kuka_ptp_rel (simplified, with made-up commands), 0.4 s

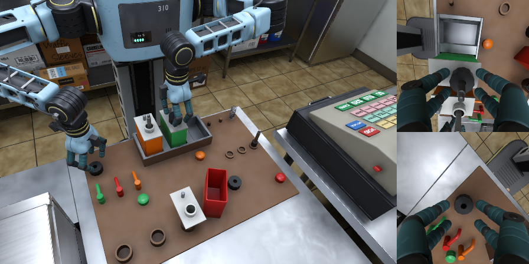R joints 84 80 -96 127 81 -80 -87, 369 -299 72, 0 1 -100, -70 71 0, 40, tips 19 -28 131, 19 28 131, -19 28 131, -19 -28 131. L joints 105 13 -98 102 -77 83 91, 381 -29 169, 0 1 -100, 100 7 0, 40, tips 19 28 131, 19 -28 131, -19 -28 131, -19 28 131. Torso joints 690. Base. Camera 862 -257 703, -55 36 -75, 46 88 9

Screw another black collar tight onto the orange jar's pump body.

R: GRIP(39.8)
L: PTP_REL {A1 3.29, A2 -0.72, A3 -3.20, A4 0.04, A5 2.39, A6 -2.88, A7 44.93}
L: GRIP(31.7)
L: SET_thumb({thumb_x 0.0, thumb_y -6.0, thumb_z 0.0})
L: SET_index({index_x 0.0, index_y 6.0, index_z -0.1})
L: SET_middle({middle_x 0.0, middle_y 6.6, middle_z -0.1})
L: SET_ring({ring_x 0.0, ring_y -7.8, ring_z 0.1})
